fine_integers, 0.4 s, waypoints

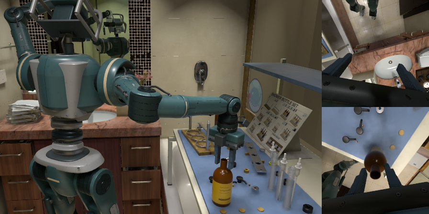R 69 -618 1019, 0 0 -100, -34 -94 0, 43. L 347 231 1414, 0 0 -100, 0 100 0, 110. Base. Camera -778 -781 1462, 87 41 -28, 43 -90 0
6888,-61828,101909,-30892,5480,15,4256,34654,23104,141414,-23,31407,-4,11000,0,0,0

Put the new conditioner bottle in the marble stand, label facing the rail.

6886,-61822,101906,-30892,5485,19,1590,34641,23076,141419,-23,31408,-3,11000,4,0,4
